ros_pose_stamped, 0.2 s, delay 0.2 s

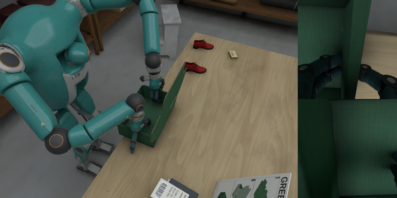R 491 -137 812, 3 1 -100, 6 100 1, 126, tips 0 -82 142, 12 81 143, -12 81 143. L 502 98 829, 13 -1 -99, 8 100 0, 11, tips 0 13 143, 12 -15 145, -12 -15 145. Base. Camera 721 -621 1674, -23 62 -75, 94 34 -1
right_pose: {position: {x: 0.4911, y: -0.1369, z: 0.8116}, orientation: {x: 0.030, y: 0.999, z: 0.005, w: 0.016}}
right_gripper: {position: 0.1261}
right_thumb: {thumb_x: 0.0000, thumb_y: -0.0822, thumb_z: 0.1420}
right_index: {index_x: 0.0115, index_y: 0.0808, index_z: 0.1426}
right_middle: {middle_x: -0.0115, middle_y: 0.0807, middle_z: 0.1429}
left_pose: {position: {x: 0.5022, y: 0.0977, z: 0.8294}, orientation: {x: 0.040, y: 0.997, z: -0.002, w: 0.066}}
left_gripper: {position: 0.0109}
left_thumb: {thumb_x: 0.0000, thumb_y: 0.0131, thumb_z: 0.1434}
left_index: {index_x: 0.0115, index_y: -0.0151, index_z: 0.1451}
left_middle: {middle_x: -0.0115, middle_y: -0.0146, middle_z: 0.1455}
base: {forward: 0.0000, left: 0.0000, turn_left: 0.000}

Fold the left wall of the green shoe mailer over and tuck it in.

right_pose: {position: {x: 0.4890, y: -0.1400, z: 0.8005}, orientation: {x: 0.031, y: 0.999, z: -0.020, w: 0.012}}
right_thumb: {thumb_x: 0.0000, thumb_y: -0.0812, thumb_z: 0.1409}
right_index: {index_x: 0.0115, index_y: 0.0651, index_z: 0.1489}
right_middle: {middle_x: -0.0115, middle_y: 0.0787, middle_z: 0.1428}
left_pose: {position: {x: 0.5030, y: 0.0967, z: 0.8305}, orientation: {x: 0.040, y: 0.997, z: -0.002, w: 0.066}}
left_gripper: {position: 0.0000}
left_thumb: {thumb_x: 0.0000, thumb_y: -0.0068, thumb_z: 0.1341}
left_index: {index_x: 0.0115, index_y: -0.0013, index_z: 0.1408}
left_middle: {middle_x: -0.0115, middle_y: 0.0028, middle_z: 0.1393}
base: {forward: 0.0001, left: -0.0001, turn_left: 0.000}
